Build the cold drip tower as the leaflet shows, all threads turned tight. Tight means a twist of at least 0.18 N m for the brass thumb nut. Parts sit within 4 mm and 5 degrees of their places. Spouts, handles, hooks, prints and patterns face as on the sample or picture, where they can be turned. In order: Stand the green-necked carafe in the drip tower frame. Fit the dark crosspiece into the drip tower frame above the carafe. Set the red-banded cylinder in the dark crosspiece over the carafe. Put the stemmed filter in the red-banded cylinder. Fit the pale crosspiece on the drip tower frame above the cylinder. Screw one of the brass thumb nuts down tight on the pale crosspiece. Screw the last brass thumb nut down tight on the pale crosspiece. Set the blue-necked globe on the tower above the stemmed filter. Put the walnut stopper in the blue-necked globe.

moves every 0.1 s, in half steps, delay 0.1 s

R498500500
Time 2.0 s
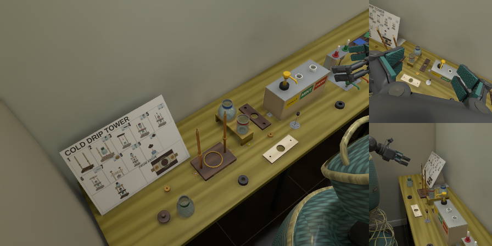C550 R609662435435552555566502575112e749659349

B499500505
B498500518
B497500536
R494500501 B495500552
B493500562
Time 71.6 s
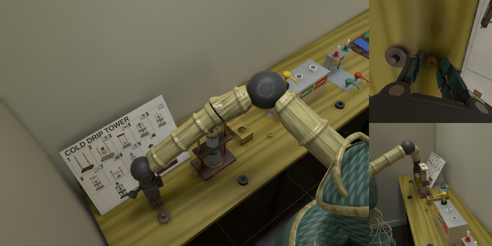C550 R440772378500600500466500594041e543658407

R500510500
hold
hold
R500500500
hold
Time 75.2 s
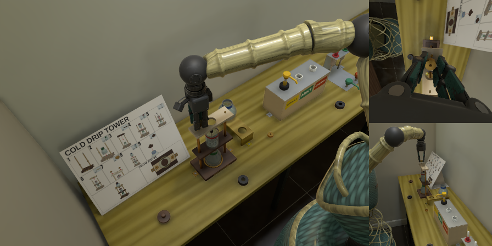C550 R491697414500600499466501594024e610627422

R500504500
hold
hold
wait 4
R491506494
R482512489502500502500
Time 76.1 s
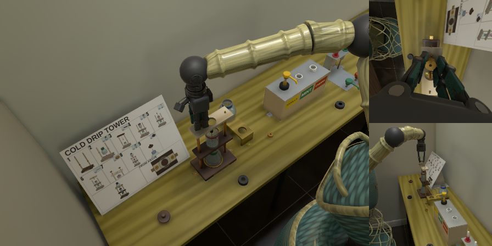C550 R491698414500600499466501594024e610628422

R484514491
R493514495
R498514500
R500512500
hold
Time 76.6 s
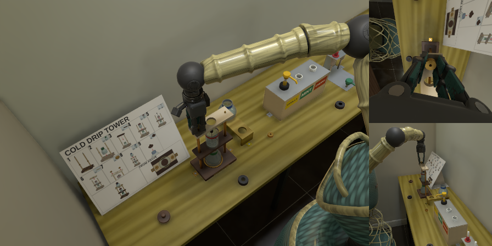C550 R488701412499600500466499594024e607628422

hold
R500504500
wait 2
R500504500500544500500
R500504500500588500500
R500502500500606500500
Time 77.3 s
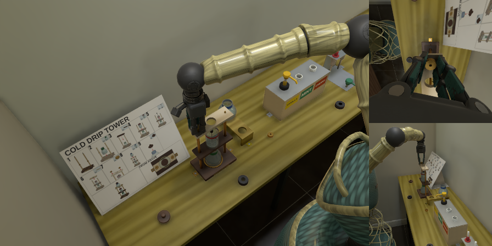C550 R488702412499600500477500597023e607627421

R500502502500608500500
R500502502500608500500e485444438
R500502502500608500500
R500502502500608500500
R500502502500608500500e477454427
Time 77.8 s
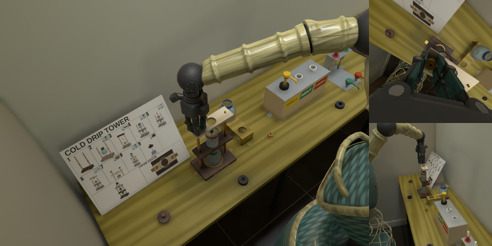C550 R488702412499600501569500573023e604613405

R501502504500608500500
R501502504500606500500e470458422
R501502504500606500500
R501502504500606500500
R501500506500606500500
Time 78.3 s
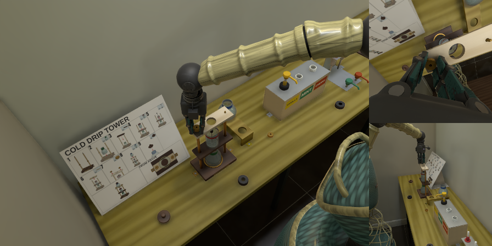C550 R488702412500600500598500482023e597601385

R501500506500604502500e474480440
R501500506502602500500e488490472
R501500506500598500500e496498493
R501500506500568502500e502500500
R501500506502528500500
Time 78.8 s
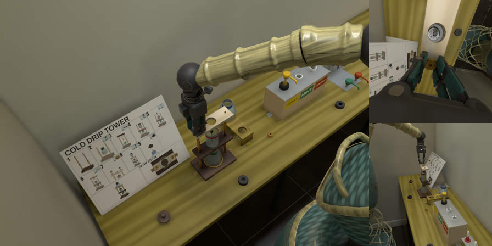C550 R488702412500600499542500409023e592597374

hold
hold
R500500500500500500500
hold
hold
hold
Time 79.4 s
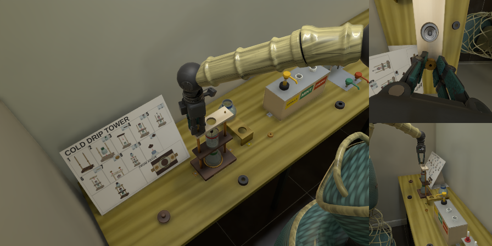C550 R488702412500600500530500404023e592597373

R500500502500498500519
hold
R500500500500500500500
hold
R500500498502490500500e507504515
